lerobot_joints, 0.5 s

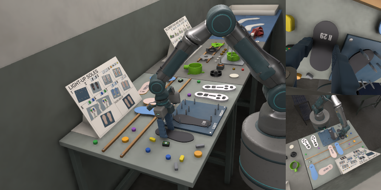R joints -33 33 108 -2 49 -156, 436 253 814, -13 -12 -98, 18 -98 9, 58. Torso joints 79. Base. Camera -283 1122 1594, 63 -62 -46, -73 -67 -10
{"j1.pos": -32.8, "j2.pos": 32.6, "j3.pos": 108.4, "j4.pos": -2.0, "j5.pos": 48.9, "j6.pos": -155.9, "grip.pos": 65, "t1.pos": 79.4, "forward.pos": 0.0, "left.pos": 0.0, "turn_left.pos": 0.0}

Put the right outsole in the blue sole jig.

{"j1.pos": -32.5, "j2.pos": 29.3, "j3.pos": 107.9, "j4.pos": -1.7, "j5.pos": 52.9, "j6.pos": -153.9, "grip.pos": 54, "t1.pos": 79.5, "forward.pos": 0.1, "left.pos": -0.1, "turn_left.pos": 0.0}
